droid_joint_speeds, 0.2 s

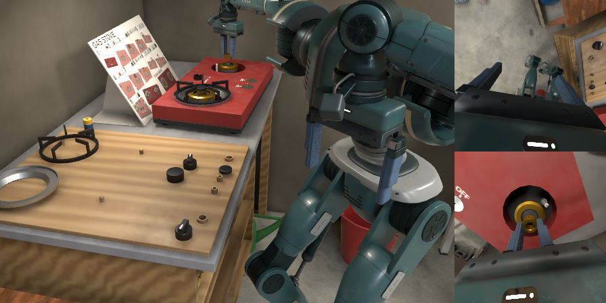R joints 88 127 -87 55 -90 92 -96, -51 -780 133, -1 0 -100, 40 -91 0, 27. L joints 119 70 -89 127 -64 106 -107, 315 272 269, 0 0 -100, 22 -98 0, 110. Torso joints 349. Base. Camera 699 643 586, -41 -78 -48, -89 46 0

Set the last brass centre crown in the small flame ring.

[0.00, 0.01, 0.00, 0.02, 0.00, 0.00, 0.01, 1.00, 0.00, 0.00, 0.00, 0.00, 0.00, 0.00, 0.00, 0.00, 0.000, 0.000, 0.000, 0.00]
